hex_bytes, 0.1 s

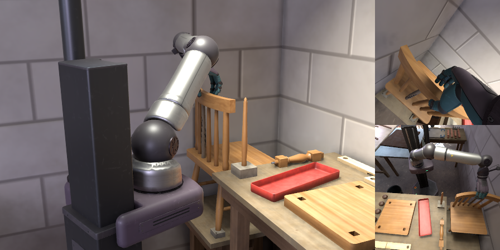R 69 341 1690, 0 100 0, 84 0 54, 46, tips 15 16 124, 21 77 125, 4 77 125, -12 78 122, -28 80 109. Base. Camera 595, 0 27 96, 100 1 0

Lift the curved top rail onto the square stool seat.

7FB802849800800800859800800800800800800800800800800800800800800800800800800
